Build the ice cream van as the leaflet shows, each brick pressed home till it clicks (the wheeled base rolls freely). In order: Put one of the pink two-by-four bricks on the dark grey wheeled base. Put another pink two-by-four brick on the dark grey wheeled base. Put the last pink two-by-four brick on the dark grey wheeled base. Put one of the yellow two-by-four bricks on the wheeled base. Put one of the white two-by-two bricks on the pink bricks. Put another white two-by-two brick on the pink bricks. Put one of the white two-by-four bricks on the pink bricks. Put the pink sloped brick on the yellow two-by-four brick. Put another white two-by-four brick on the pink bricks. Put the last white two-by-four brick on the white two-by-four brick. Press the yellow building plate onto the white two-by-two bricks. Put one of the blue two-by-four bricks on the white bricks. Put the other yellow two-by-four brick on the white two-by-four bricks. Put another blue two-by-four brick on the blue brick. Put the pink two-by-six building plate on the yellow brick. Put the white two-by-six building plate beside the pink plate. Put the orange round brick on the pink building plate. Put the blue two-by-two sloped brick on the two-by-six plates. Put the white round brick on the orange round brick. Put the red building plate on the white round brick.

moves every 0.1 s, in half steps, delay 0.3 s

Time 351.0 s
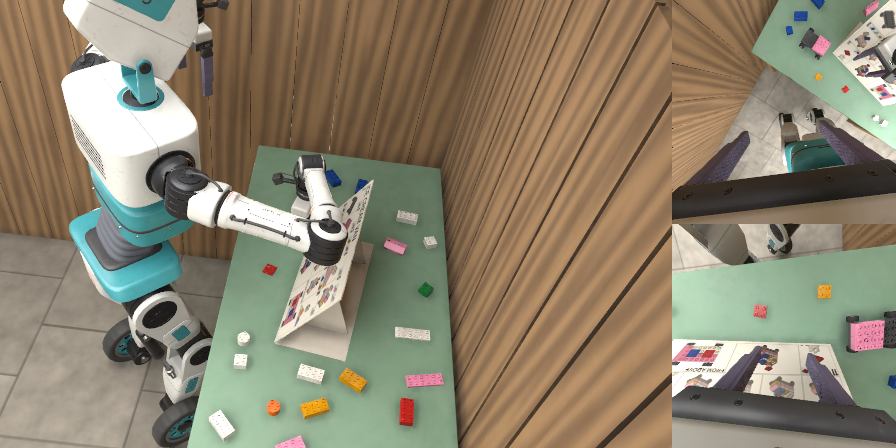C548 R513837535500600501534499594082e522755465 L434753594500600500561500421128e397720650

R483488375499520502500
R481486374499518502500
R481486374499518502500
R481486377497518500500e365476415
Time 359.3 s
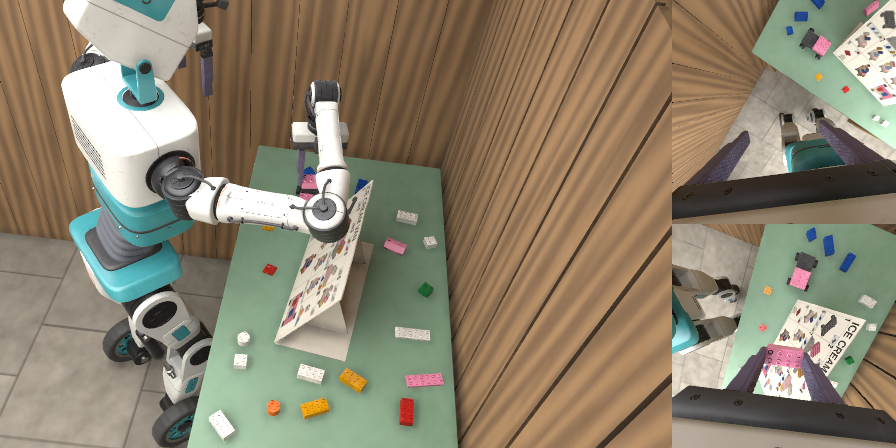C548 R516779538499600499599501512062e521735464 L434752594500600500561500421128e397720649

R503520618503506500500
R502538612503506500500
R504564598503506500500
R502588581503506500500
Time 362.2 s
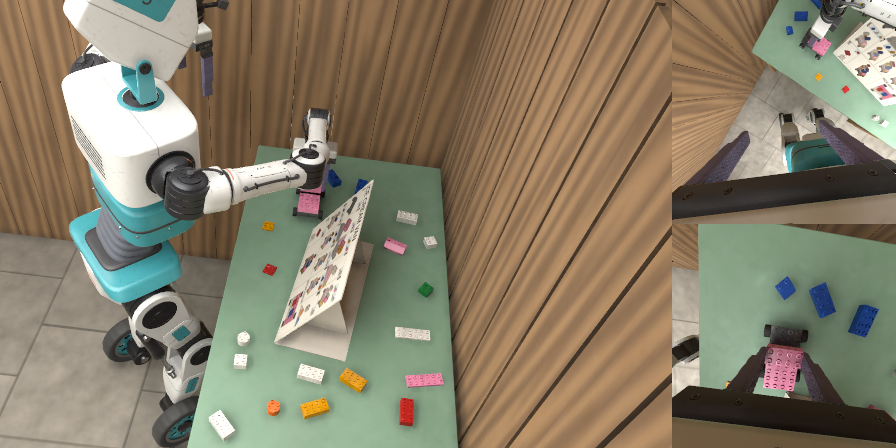C548 R518848600500600500600500493062e510762528 L434753594500600500561500421128e397720650

R500512497
R500510500
hold
hold
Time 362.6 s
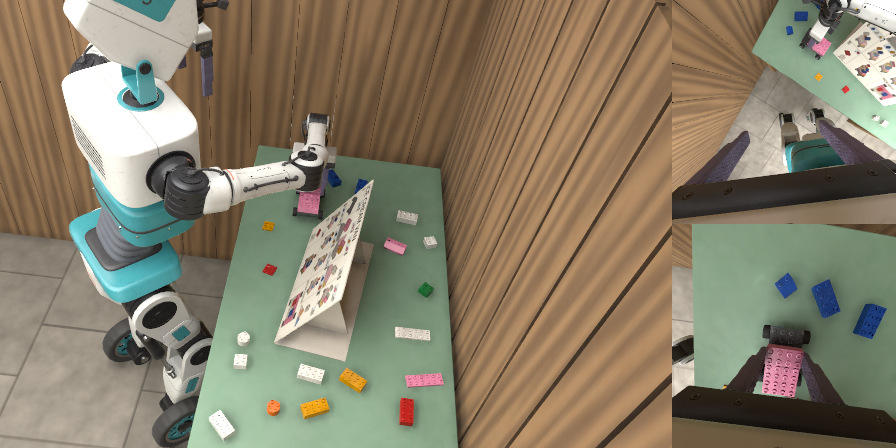C548 R518852600500600500600500493062e509764528 L434753594500600500561500421128e397720650

hold
hold
hold
R498510499
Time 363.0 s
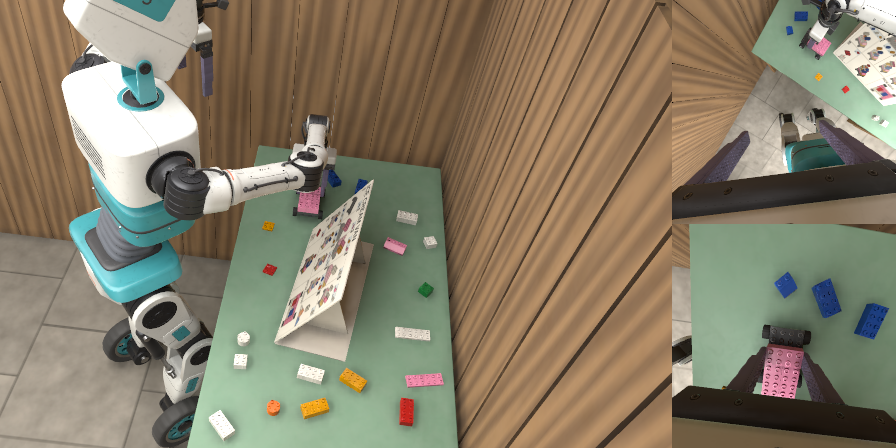C548 R518853600500600500600500493062e509764528 L434753594500600500561500421128e397720650

R498522499
R500530497
R498538496
R498536496
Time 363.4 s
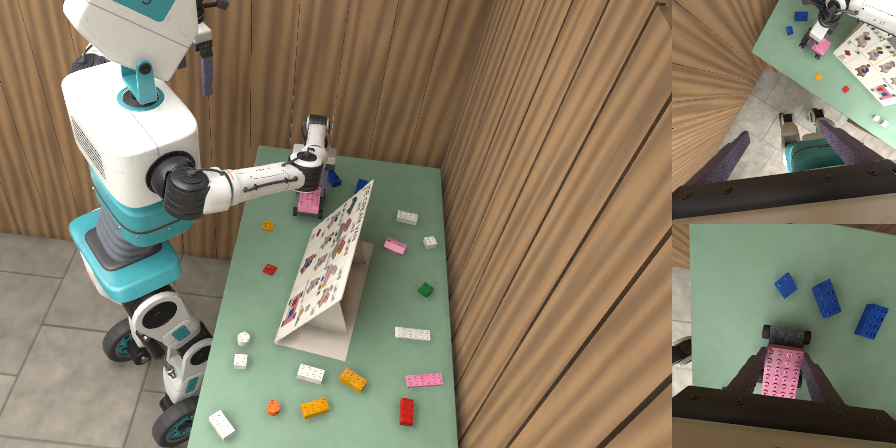C548 R518853600500600501600500493062e509765528 L434752594500600500561500421128e397720650

R498532493497500500500
R499518492
R499504492
R500502494
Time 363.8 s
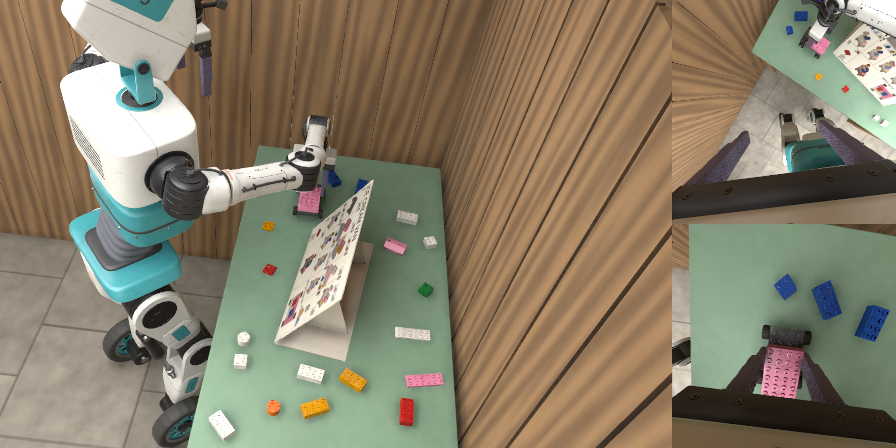C548 R518854601500600501600500493062e508765529 L433752593501600500561500421128e397720650

hold
hold
hold
R500502500500500500514
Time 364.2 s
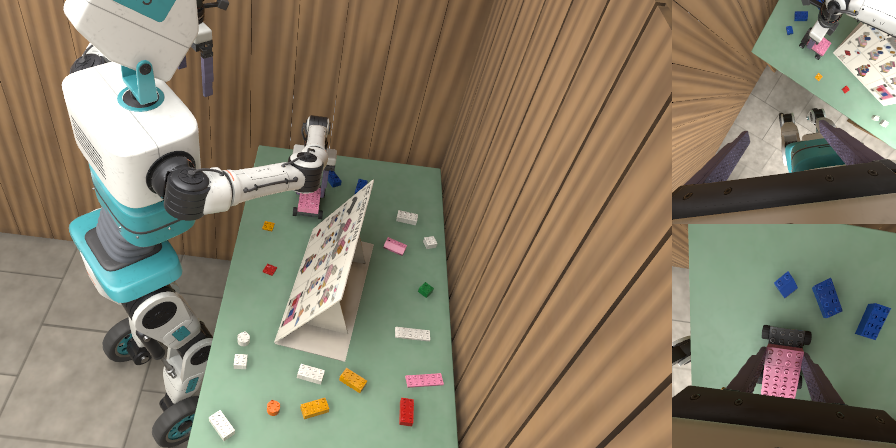C548 R518854600500600500600500493062e509765528 L434753594500600500561500421128e397720650

hold
hold
hold
R500498500
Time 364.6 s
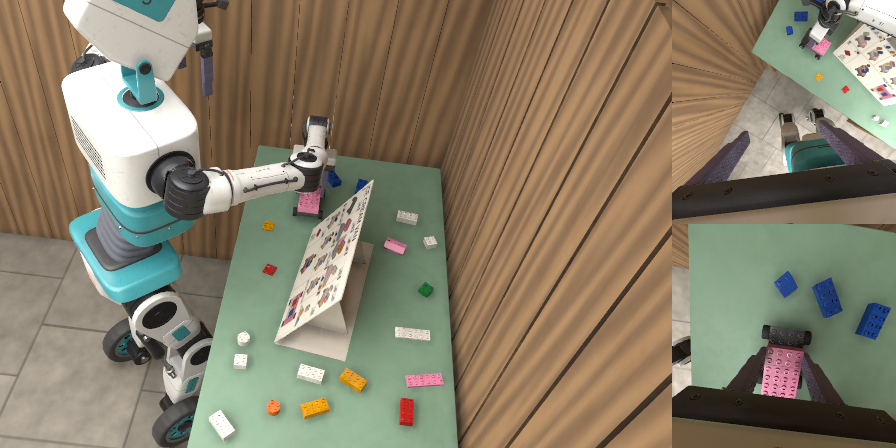C548 R518854600500600500600500493062e509765528 L434752594500600500561500421128e397720650

hold
hold
hold
R500480500
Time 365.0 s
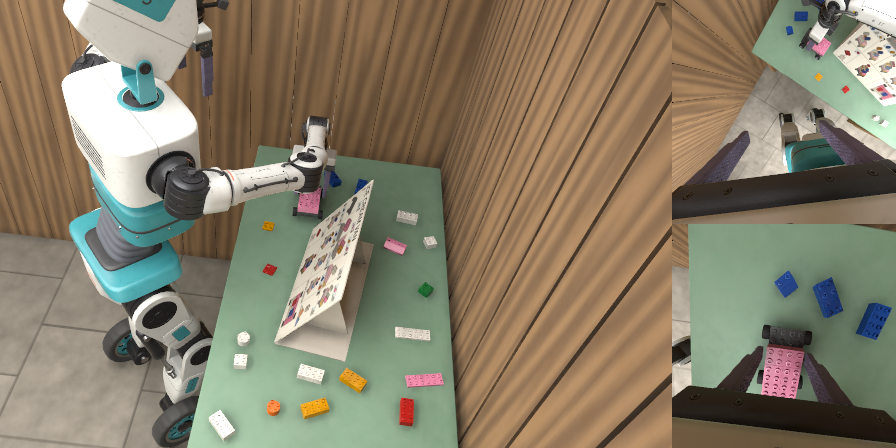C548 R518854600500600500600500493076e509765528 L434753594500600500561500421128e397720650

R500454497500504500500
R501432480500514500500
R502418460500526500500
R505412439502534501500
R503412422503536500506
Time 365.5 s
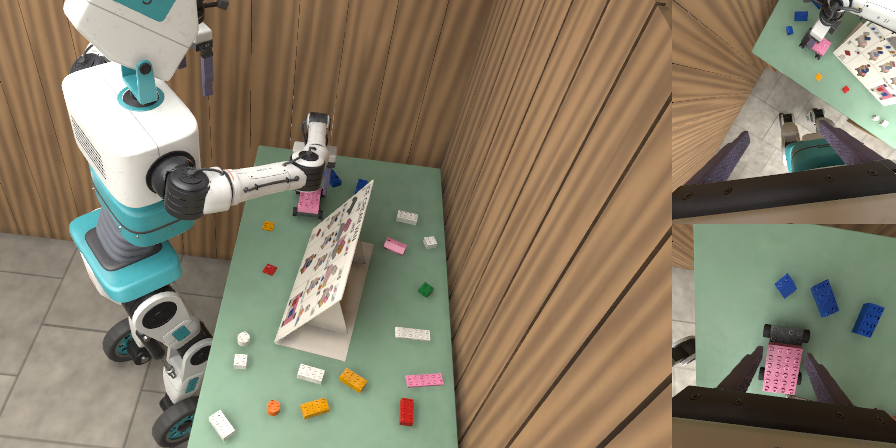C548 R518849599500600500600500492076e511762527 L434753594500600500561500421128e397720650

R506416413503536500500
R506418413502538501500
R504418412500538500500
R504416412500538500500
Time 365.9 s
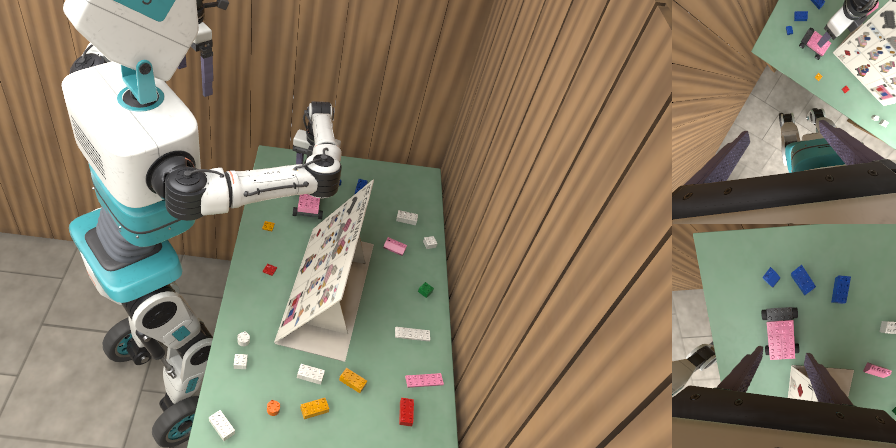C548 R518830587501600502595500469076e520752511 L434753594500600500561500421128e397720650

R504416412500538500500
R505418410500538500500
R507420409500538500500
R506424406500538500500
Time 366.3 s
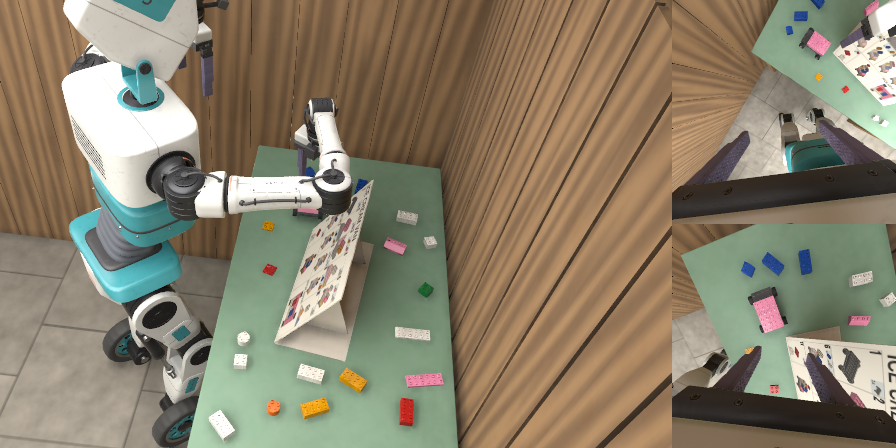C548 R519812568503600504582500443082e525743490 L434753594500600500561500421128e397720650

R506434400498538499500
R507446393498538499500
R506460387500538500500
R507474383500538500500
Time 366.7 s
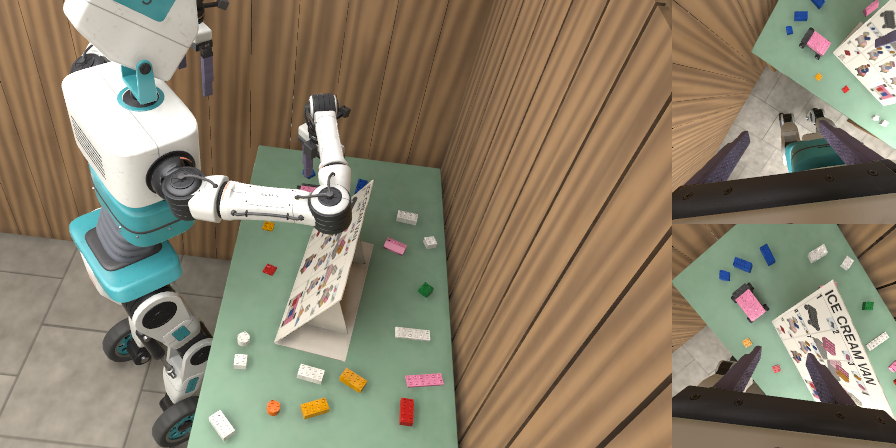C548 R521794547505600505563501422082e523736470 L434753594500600500561500421128e397720650

R508488379498538499500
R507496377498538499500
R507500377498538499500
R508500376498538499500
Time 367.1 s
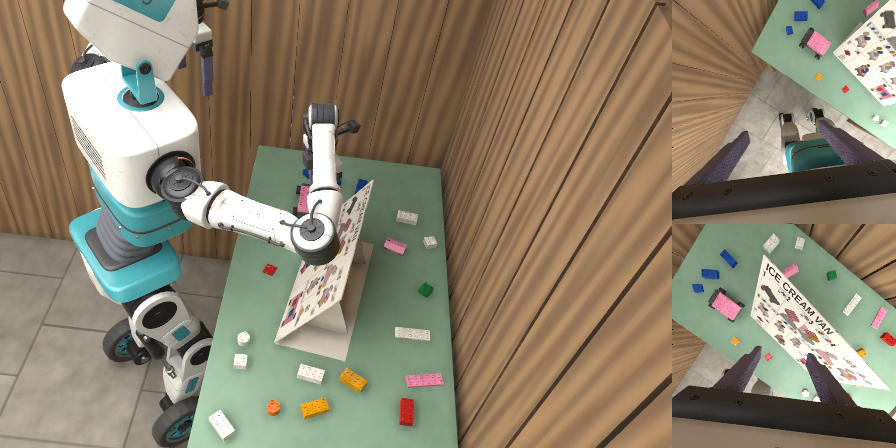C548 R522785523508600504538501407082e515737448 L434753594500600500561500421128e397720650

R508500376497538497500
R507500377497538497500
R507502377498538499500
R508502376498538499500e411514453
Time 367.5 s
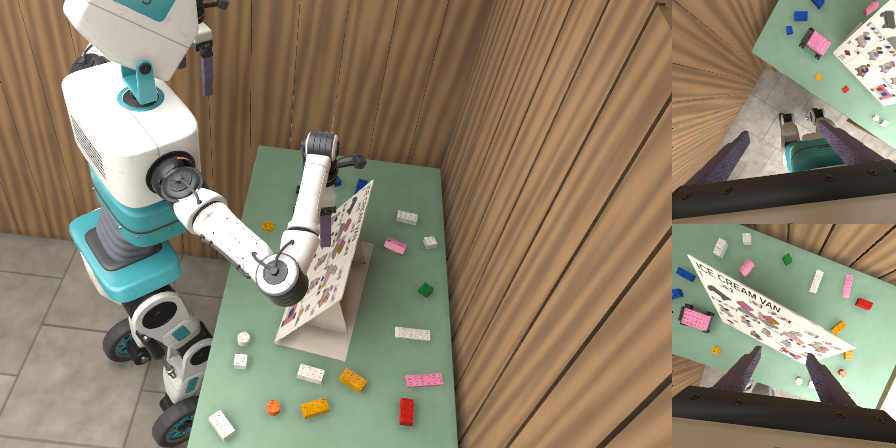C548 R524784496511599502509501400082e499744427 L434753594500600500561500421128e397720650

R508504376497538497500e401490456
R507510377497538497500e398470463 Le500500500
R506528385497538497500e397456473
R507550396497536497500e402442483
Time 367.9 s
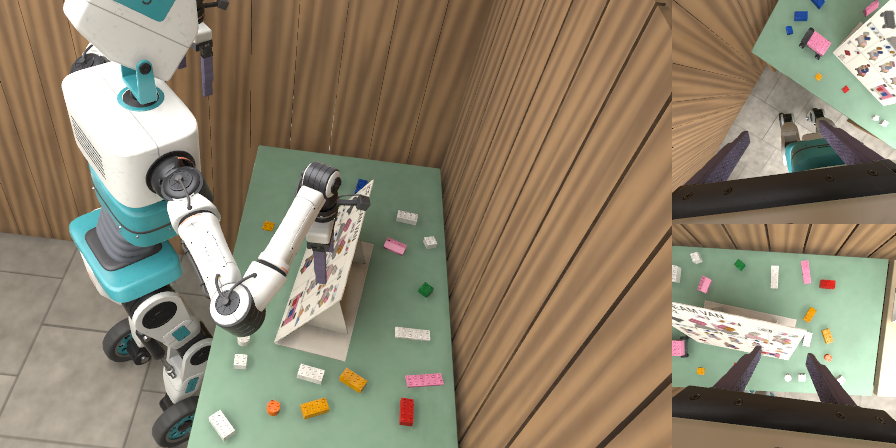C548 R525784469512599499481501402082e479750414 L434753594500600500561500421128e397720650

R506576413495536496500
R503596434495538496500
R503610453498538496500
R503616463498538496500e496506499
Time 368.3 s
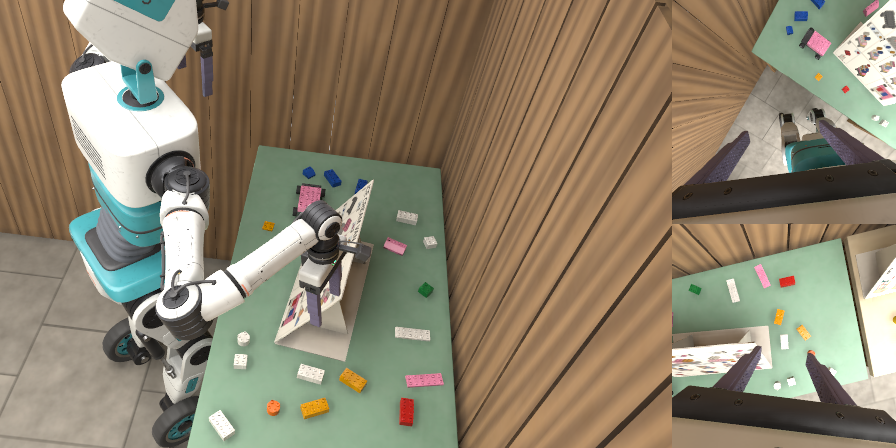C548 R526791443512599494453500412082e457741408 L434753594500600500561500421128e397720650

R502616467498538496500e508512499
R502616470497536497500e521514500
R499616470497536497500e534514503
R500612472497536497500e537514503
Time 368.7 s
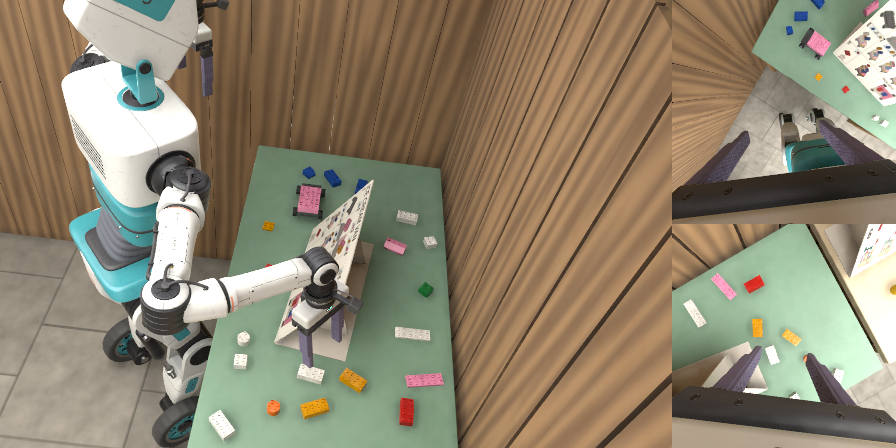C548 R527814431512599488430499429082e451739408 L434753594500600500561500421128e397720650

R501600477497532497500e539520504
R500582484497526497500
R501560490498518499500
R501540496500510500500
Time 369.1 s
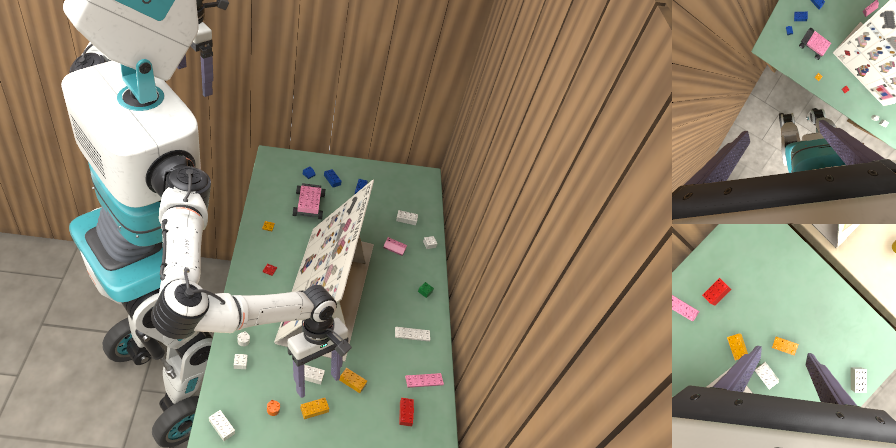C548 R527840424509598483413499451082e458742408 L434753594500600500561500421128e397720650

R500520500
hold
hold
R500500500
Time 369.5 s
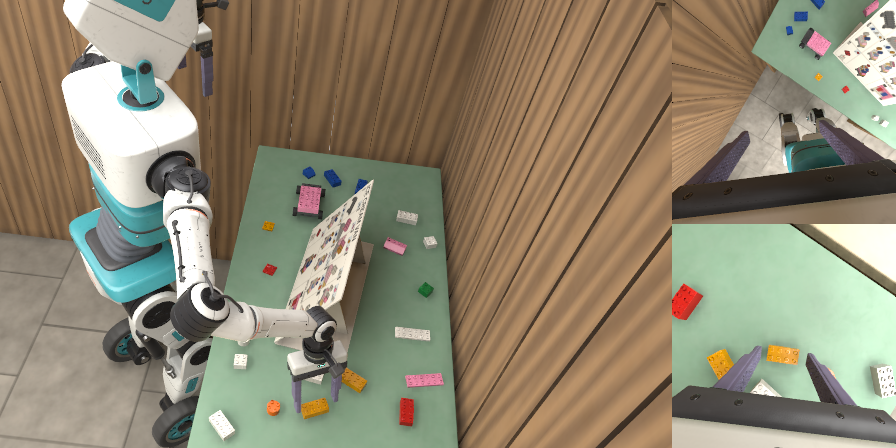C548 R527854421507598480406499465082e466745409 L434753594500600500561500421128e397720650

hold
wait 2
R500514503
R499528504
R499530502
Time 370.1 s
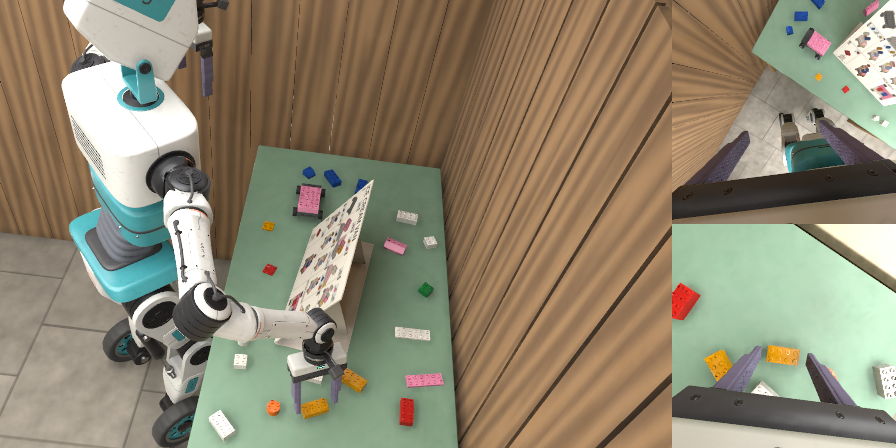C548 R527855421507598480406500465082e466745409 L434753594500600500561500421128e397720650

R500526500
R500518500
R500508500
R500504500
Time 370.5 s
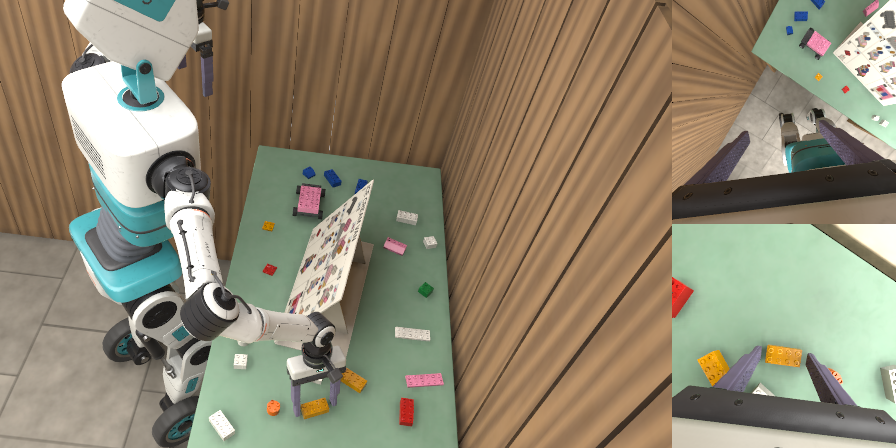C548 R527860422507598481406499465082e469746410 L434753594500600500561500421128e397720650

hold
hold
R500498500498502499460
R500498500498502499460
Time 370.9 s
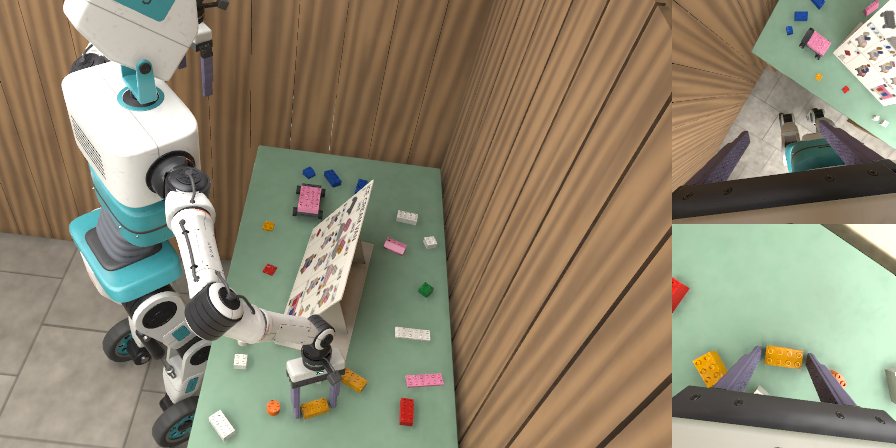C548 R527862422507598480406500465082e471746411 L434753594500600500561500421128e397720650

R500500500500500500460
hold
R500500500500500500460
R500500500500500500490
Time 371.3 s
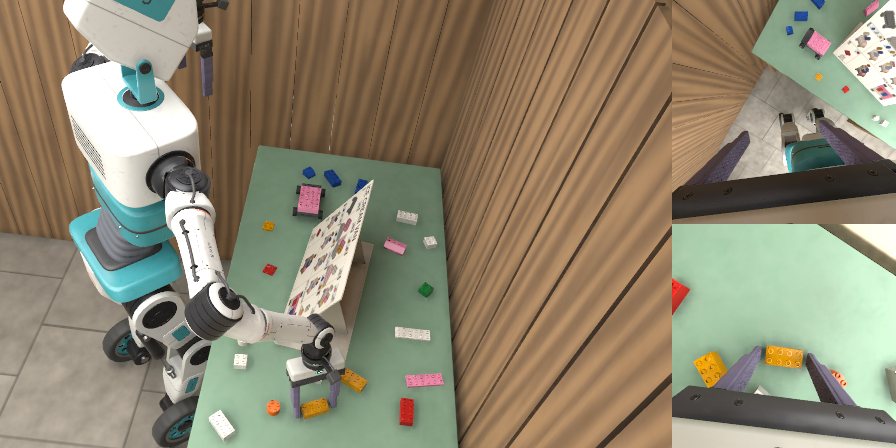C548 R527862422507598480406500466072e471746411 L434753594500600500561500421128e397720650

R500500500500500500490
R500500500500500500490
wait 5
R500478500e480502493
R499454502500498500500
R498426506500488500500
R501406511500478500500
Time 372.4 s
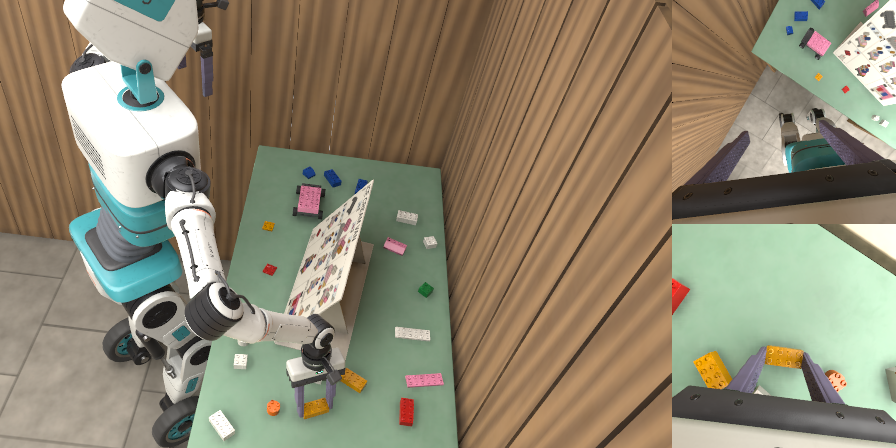C548 R527862422507598480406500466063e471746411 L434753594500600500561500421128e397720650

R502392520502472501500e445480490
R501386527502466501500e448484493
R501384530499464502500e461484496
R500384531499464502500e472484500
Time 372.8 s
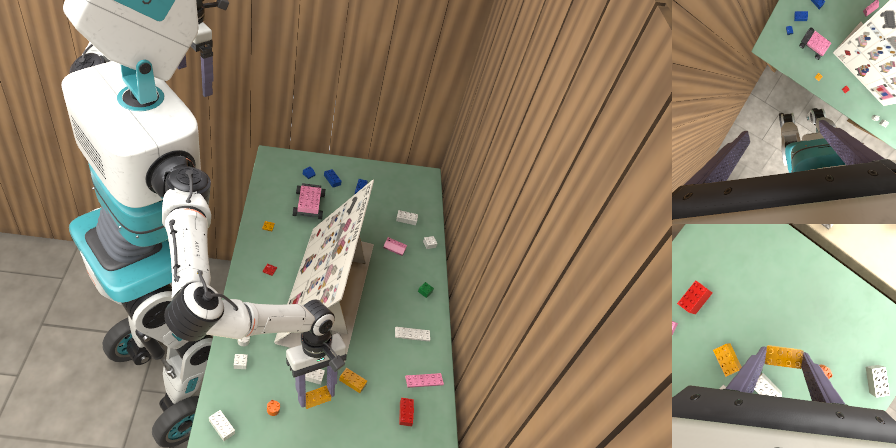C548 R527846423510598481410500457063e461743408 L434753594500600500561500421128e397720650

R500384534500464500500e474490499
R500384534502464501500e489494501
R500384534500464503500e504496501
R500388540499464502500e517498501
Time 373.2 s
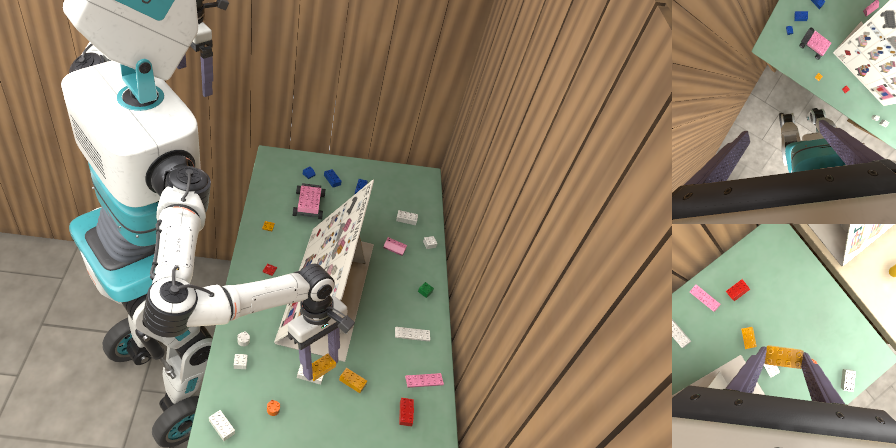C548 R527821429514598484424500435063e452740408 L434753594500600500561500421128e397720650

R501396558500464500500
R499410575502462501500e543484505
R497436597502462501500e561478512
R497460612502464501500e570472517
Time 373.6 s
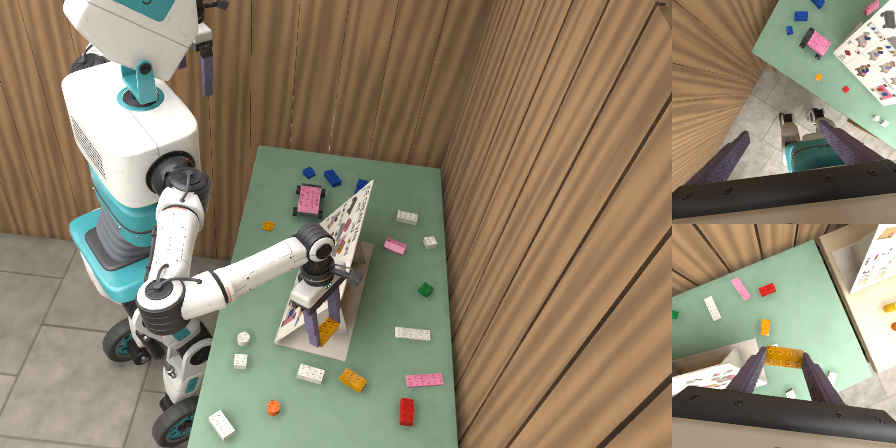C548 R527795437518598488444500417063e451739408 L434753594500600500561500421128e397720650

R496482622502464501500e583482523
R495496627502464501500
R495500627502464501500
R496502625502464501500
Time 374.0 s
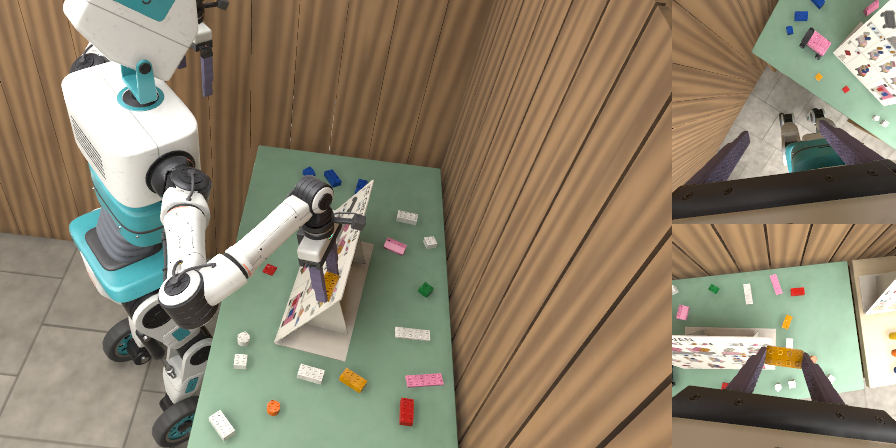C548 R526779457520598493469499405063e463734410 L434753594500600500561500421128e397720650

R495502624502464501500
R495500624503464500500e626562599
R495500624501464498500e606542610 Le499500502
R495500624500464500500e586518609
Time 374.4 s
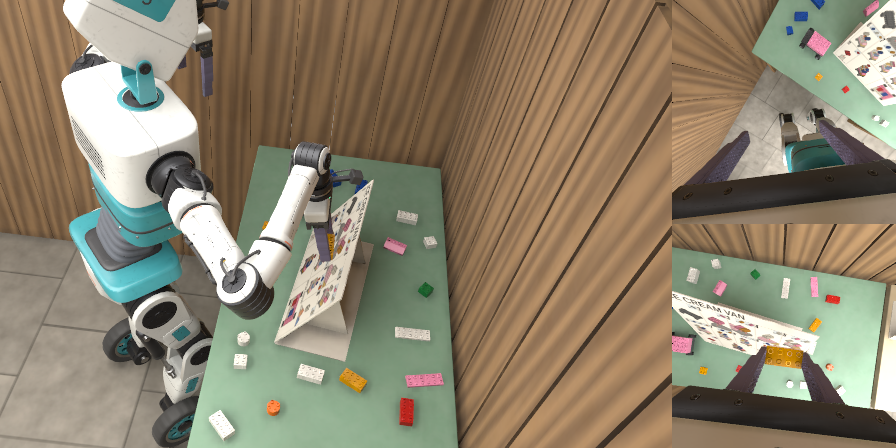C548 R525779485521598498497499400063e489740419 L434753594500600500561500421128e397720649

R495500624500464500500e567496604
R492504624503464500500e547476593 Le500500500
R493514623503464500500e534464581 Le500500500
R493526620503462500500e523462575
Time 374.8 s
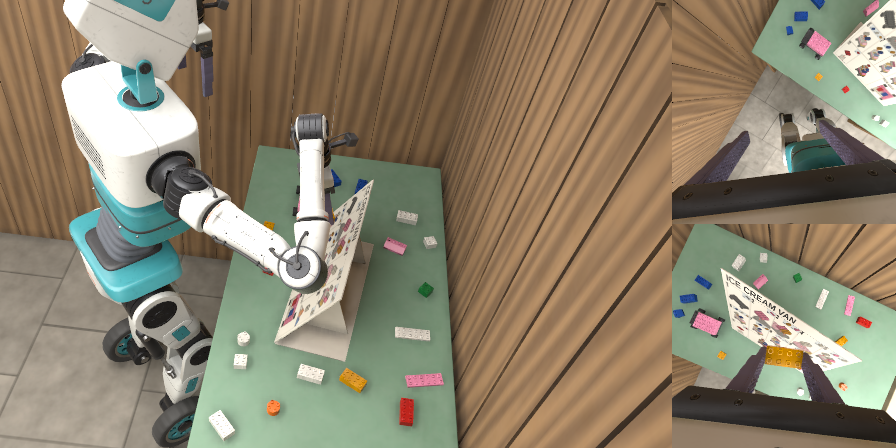C548 R524779512520598504524499403063e513749444 L434753594500600500561500421128e397720650

R495540614503464500500e519486576
R495554608503464500500e516510574
R493570601504464501500
R494580594504464501500
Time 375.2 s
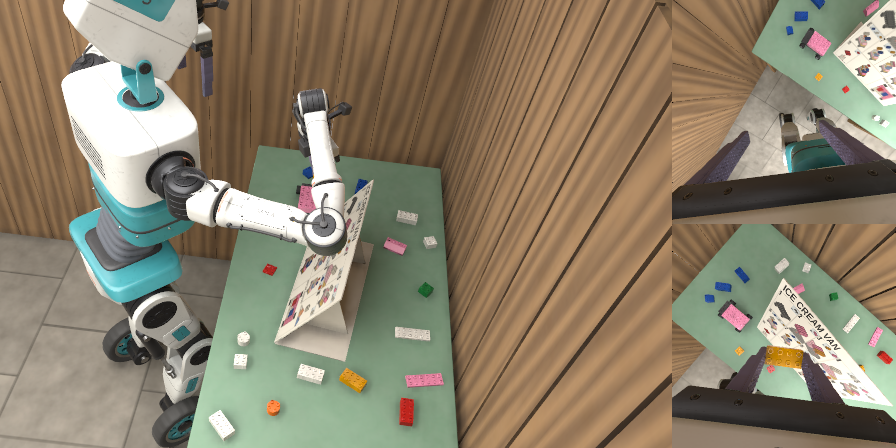C548 R523782539518598509550499414063e522742464 L434753594500600500561500421128e397720649

R493584591503464500500
R495584590503464500500
R495586590503464500500
R495586590504464501500
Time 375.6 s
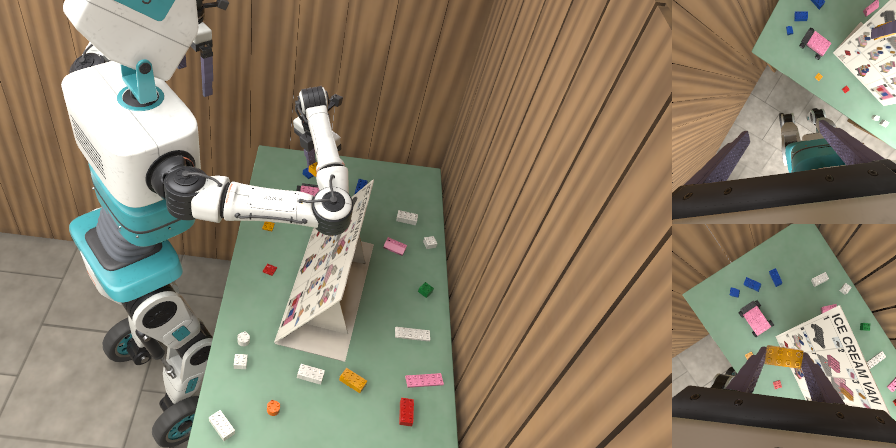C548 R521796562515598514572499430063e525747481 L434753594500600500561500421128e397720650

R495586590503464500500
R496586588503464500500
R494586587503464500500
R497586581503466500500
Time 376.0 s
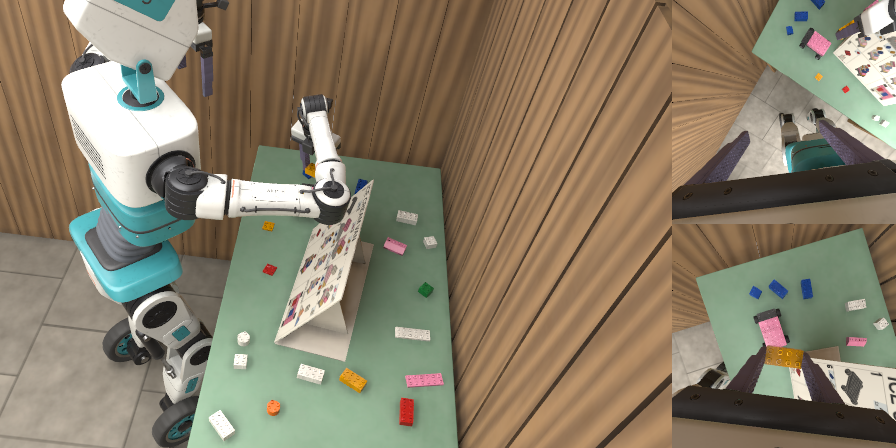C548 R520815582510598517588500453063e523755496 L434753594500600500561500421128e397720650

R497580566503470500500
R497572547504474501500
R498558527503484500500
R501544511503492500500
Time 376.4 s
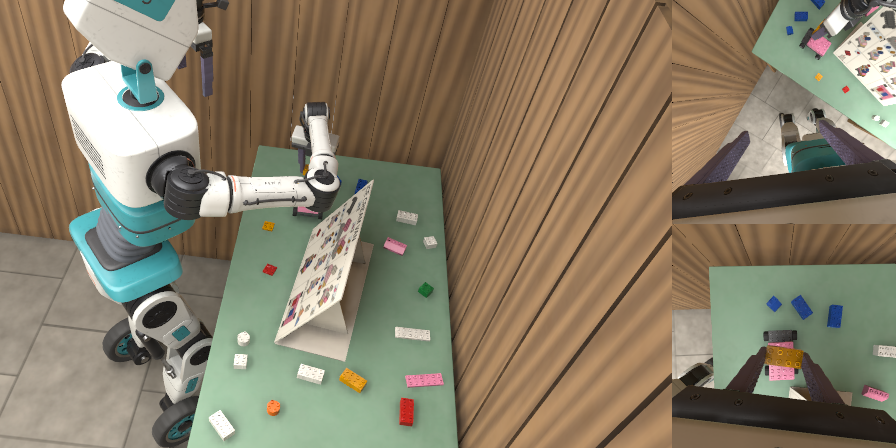C548 R519833601505598519598500478063e517763513 L434753594500600500561500421128e397720650

R502526501
hold
hold
hold
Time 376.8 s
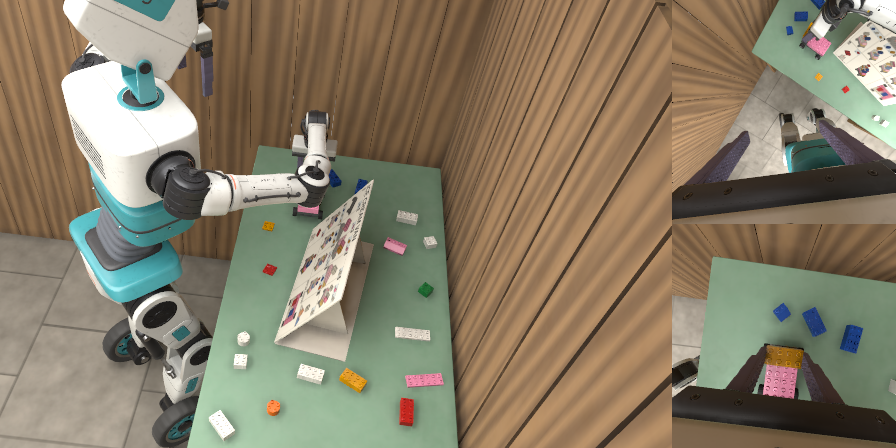C548 R518846608502598521600500492063e512769520 L434753594500600500561500421128e397720650

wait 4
R500504503500498500500
R500508506
R499516504
R500522500
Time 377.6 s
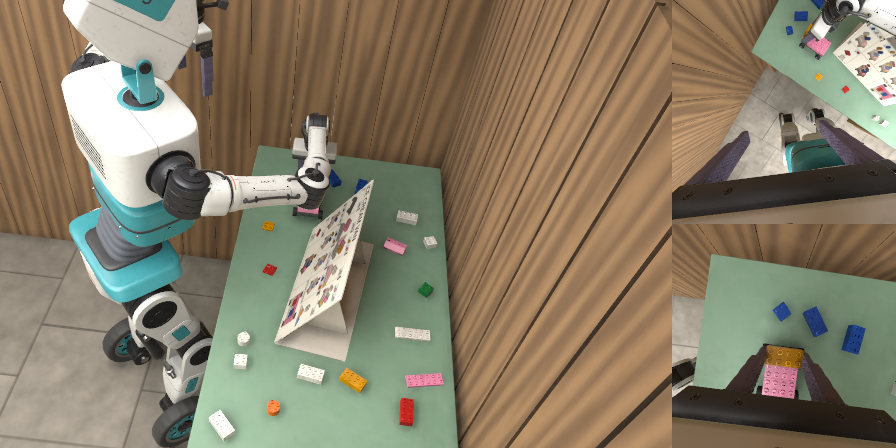C548 R518847608502598521600500492063e512770520 L434753594500600500561500421128e397720650

R501520498
R501516498
R498512499
R498510499
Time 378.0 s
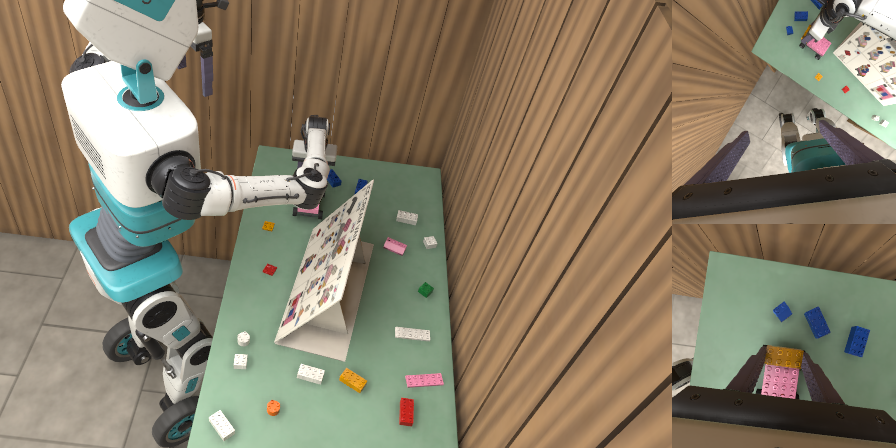C548 R518850609502598521600500493063e511771521 L434753594500600500561500421128e397720650

hold
hold
hold
hold
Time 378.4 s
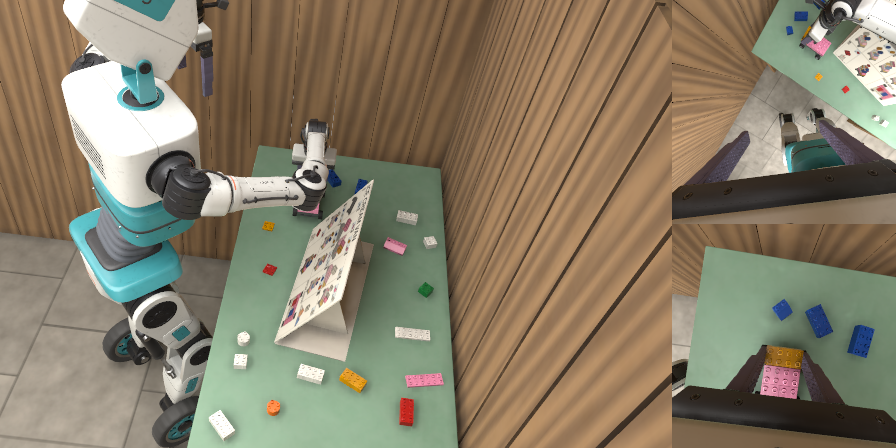C548 R518853609502598521600500493063e511773521 L434753594500600500561500421128e397720650

hold
R500498500
R500496500
R500494500
R500498497
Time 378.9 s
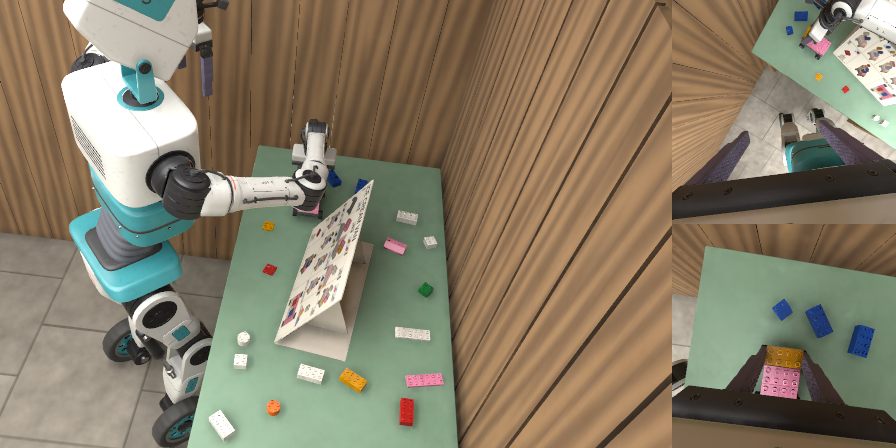C548 R518853609502598521600500493063e511773521 L434753594500600500561500421128e397720650

R500504497
R501508498
hold
R500502500
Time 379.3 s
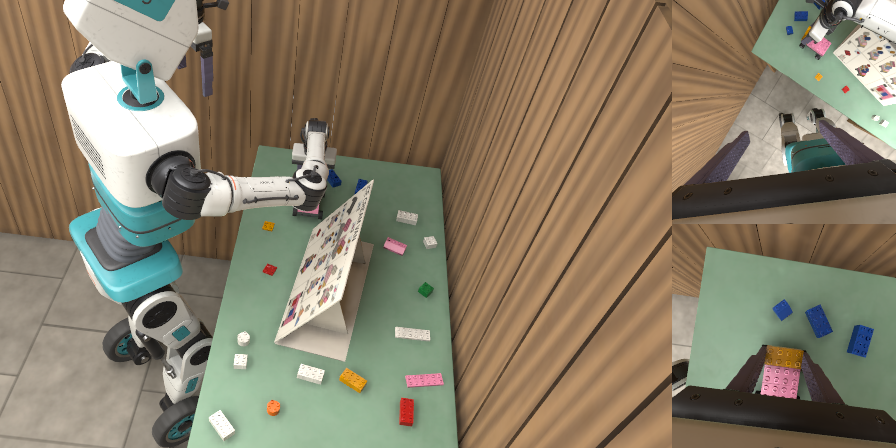C548 R518852608502598521600500493063e511772521 L434753594500600500561500421128e397720650

hold
hold
hold
R500514500
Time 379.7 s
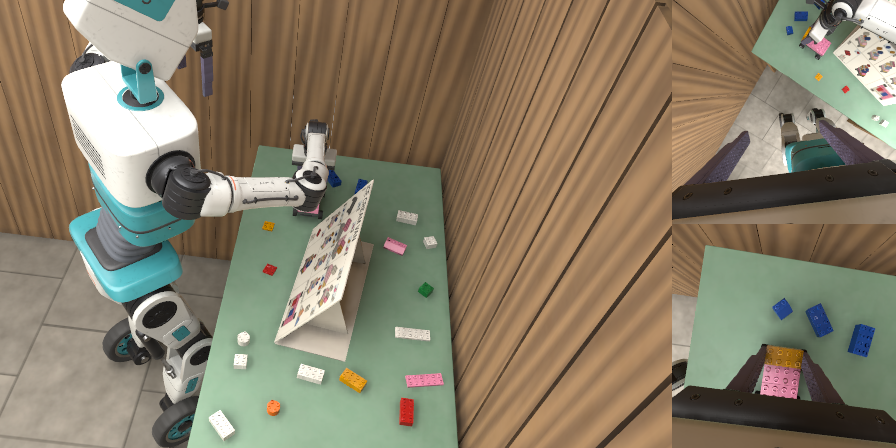C548 R518853608502598521600500493063e511773521 L434753594500600500561500421128e397720650

R500526500
R500538497
R500548494
R499544492
R500542487
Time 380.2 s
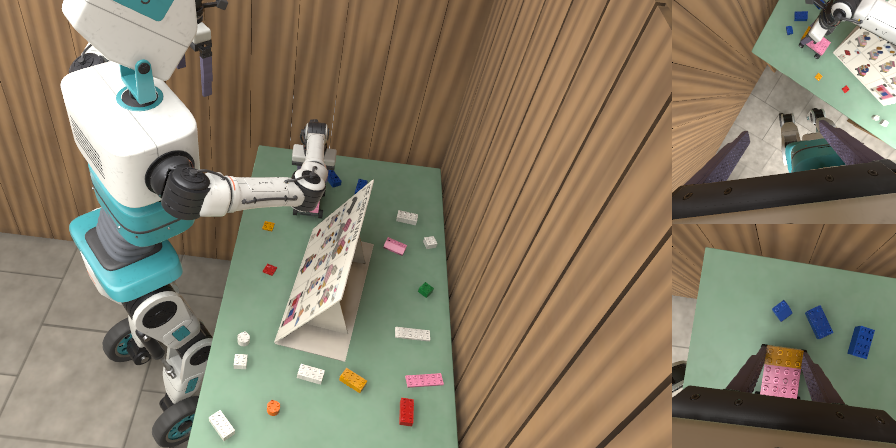C548 R518854609502597523600500493063e511773521 L433752593500600500561500421128e397720650

R499524486
R500508487
R500502494
hold
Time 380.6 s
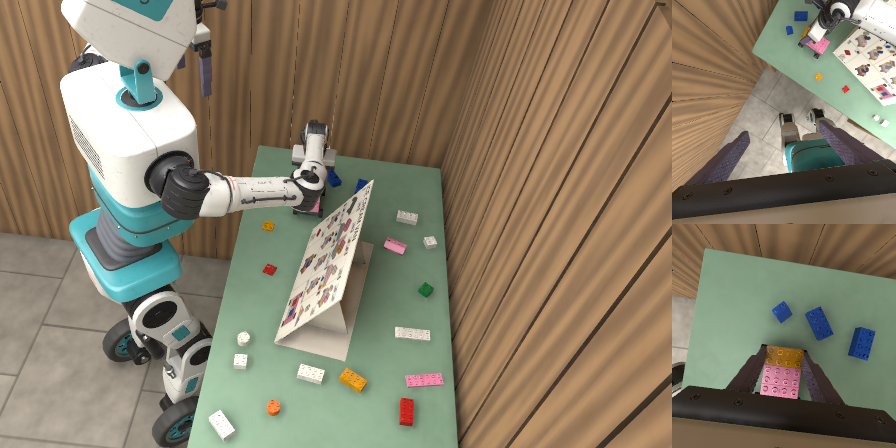C548 R518854610502597523600500493063e510773522 L433753593501600500561500421128e397720650

hold
hold
hold
R500502500499500502514
